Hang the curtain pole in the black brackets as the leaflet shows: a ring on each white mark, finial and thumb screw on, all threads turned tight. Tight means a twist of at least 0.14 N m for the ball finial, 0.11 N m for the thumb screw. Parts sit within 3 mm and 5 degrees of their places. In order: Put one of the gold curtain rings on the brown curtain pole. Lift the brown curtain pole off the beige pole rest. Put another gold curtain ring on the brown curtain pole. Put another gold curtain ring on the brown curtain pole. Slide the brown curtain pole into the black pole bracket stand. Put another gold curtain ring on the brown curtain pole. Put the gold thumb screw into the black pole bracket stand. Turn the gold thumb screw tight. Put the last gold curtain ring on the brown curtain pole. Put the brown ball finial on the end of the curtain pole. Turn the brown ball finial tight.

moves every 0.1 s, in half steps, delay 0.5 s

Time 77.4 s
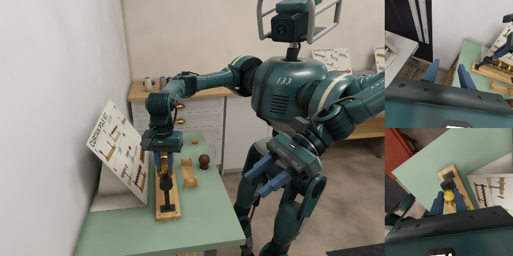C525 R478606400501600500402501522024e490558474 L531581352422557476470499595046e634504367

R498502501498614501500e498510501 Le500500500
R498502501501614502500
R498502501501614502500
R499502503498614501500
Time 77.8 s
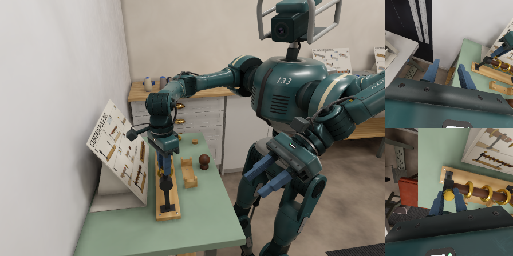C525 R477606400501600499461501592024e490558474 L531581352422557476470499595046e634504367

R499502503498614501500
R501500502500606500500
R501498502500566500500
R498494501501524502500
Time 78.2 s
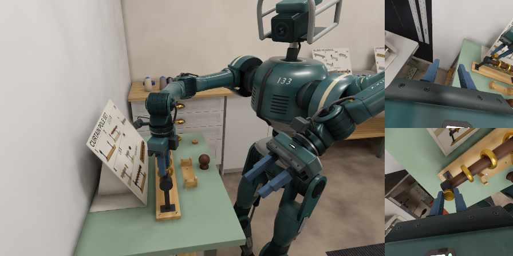C525 R477606400501600500543500590024e490560474 L531581352422557476470499595046e634504367

hold
hold
hold
R498494501500500500512
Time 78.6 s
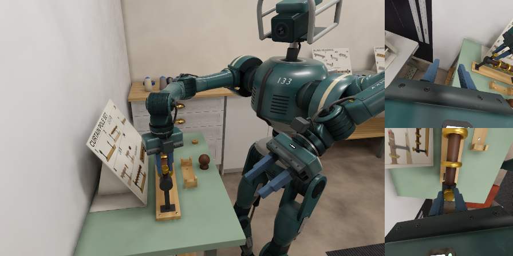C525 R478606400501600499594499533024e490560474 L531581352422557476470499595046e634504367

hold
hold
hold
R502502499500474500500
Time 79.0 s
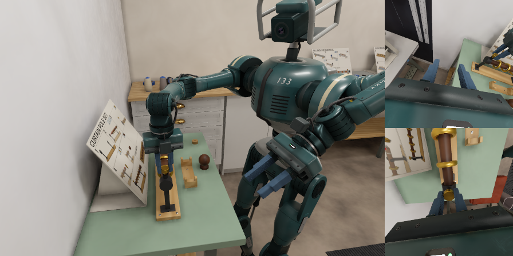C525 R478606400501600500596499529024e490560474 L531581352422557476470499595046e634504367

R501502497500430500500
R500502496500400500500
R502502495500390500500
R502502495500390500500
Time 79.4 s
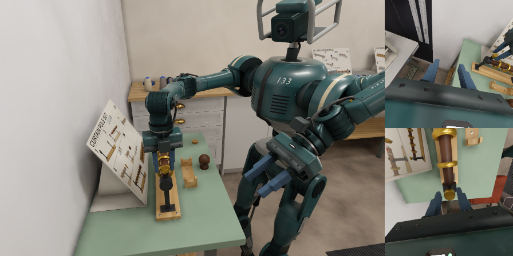C525 R477605400501600500596499528036e490560474 L531581352422557476470499595046e634504367

R501502497500388500500
R500500500502388499500
R498500501502390499500
R500500500500390500500
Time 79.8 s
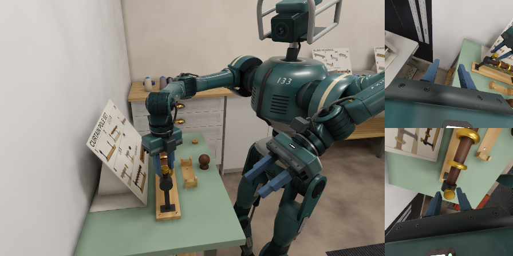C525 R478606400500600500560500580036e490559474 L531581352422557476470499595046e634504367

R500500500500388500500
R500500500500388500500
R500500500502390499500
R500500500502390499500
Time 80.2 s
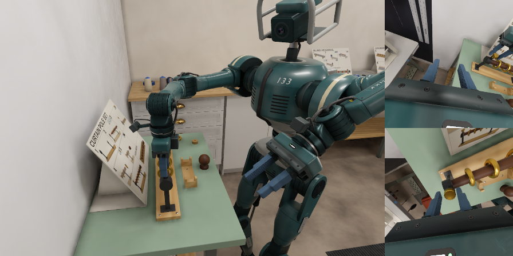C525 R478606399500600500481500598036e491558473 L531581352422557476470499595046e634504367

R500500500499388498500
R500500500499390498500
R498500501500390500500
R499500498500388500500
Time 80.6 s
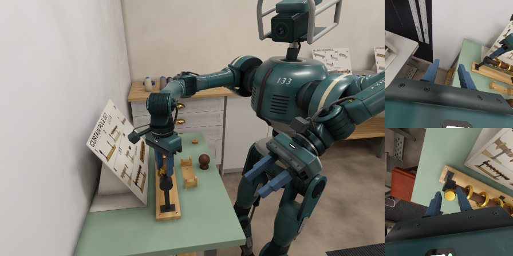C525 R478606399500600499421500561036e490558474 L531581352422557476470499595046e634504367

R500500500502388499500
R500500500502390499500
R500500500500390500500
R500500500500390500500
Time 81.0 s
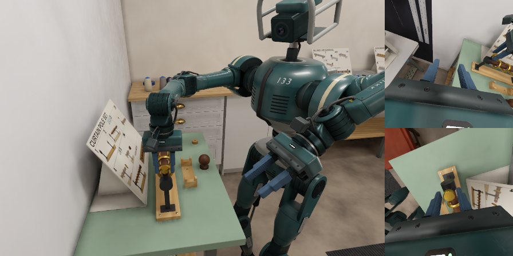C525 R478606399500600499404500473036e490557474 L531581352422557476470499595046e634504367

R500500500500388500500
R500500500502388499500
R500500500502390499500
R500500500502390499500
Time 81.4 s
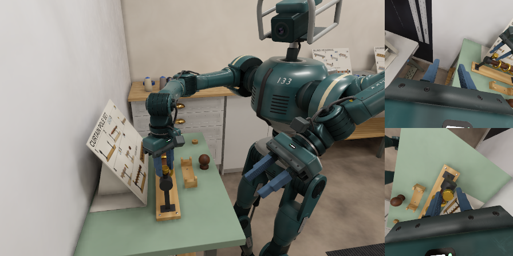C525 R478606399500600499455500411036e490557474 L531581352422557476470499595046e634504367

R500500500500388500500
R500500500500414500500
R500500500500458500500
hold
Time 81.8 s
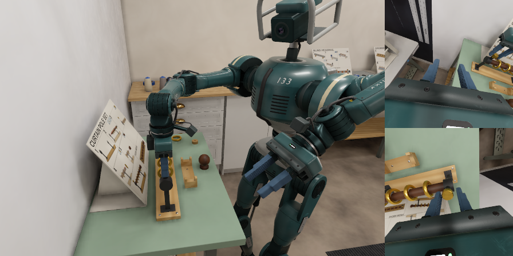C525 R478606399500600500535499406036e490557474 L531581352422557476470499595046e634504367

hold
hold
hold
R500500500500500500484
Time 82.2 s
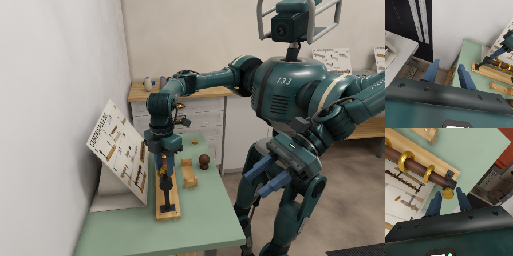C525 R478606399500600499582500443036e490556474 L531581352422557476470499595046e634504367

hold
hold
hold
hold
R502500499499500498494
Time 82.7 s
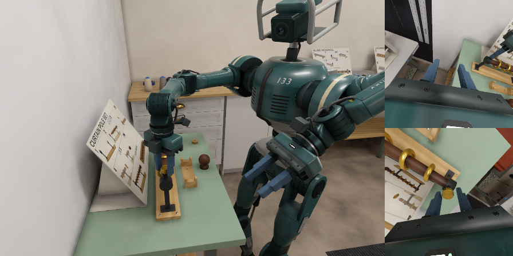C525 R478606399500600499582499443033e490556474 L531581352422557476470499595046e634504367

R502500499499524498500
R503500501500568500500
R503500501500600500500
R503500501500612500500e500512500
R504500500500612500500
R504500500498612501500
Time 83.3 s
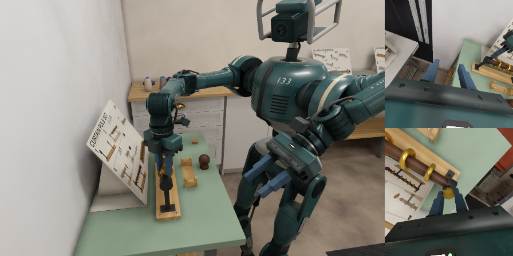C525 R477606399500600499581499441025e490556474 L531581352422557476470499595046e634504367

R504500500498612501500
R504500498498612501500
R505500498497612499500
R505500496497612499500
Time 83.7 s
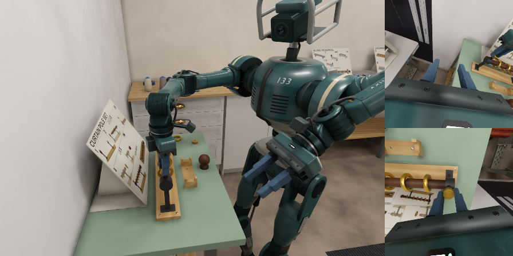C525 R477606400500600500522500402025e490558474 L530581352422557476470500595046e634504367

R503500497498612501500
R502500495498610501500
R502500495498612501500
R502500495498612501500
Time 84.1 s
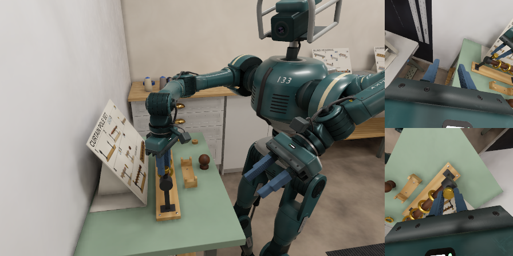C525 R477606400500600500443500418025e490558474 L531581352422557476470499595046e634504367

R499500494499612503500
R499500494499612503500
R498500495497612503500
R498500495497612503500
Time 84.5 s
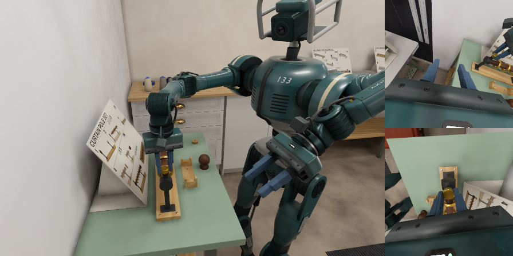C525 R478606401501600500403501476025e490558474 L531581352422557476470500595046e634504367

R496500495499614503500
R497500497499614503500
R497500497499612503500
R497500497499612503500
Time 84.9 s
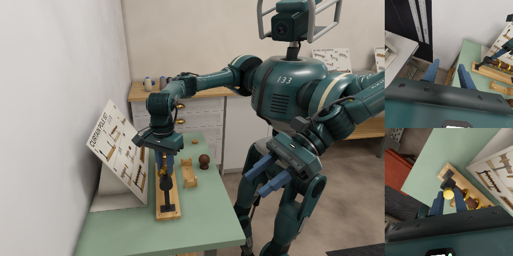C525 R478606400501600500423501564025e490559474 L531581352422557476470500595046e634504367

R496500500499612503500
R496500500499612503500
R496500500498612501500
R496500502498612501500
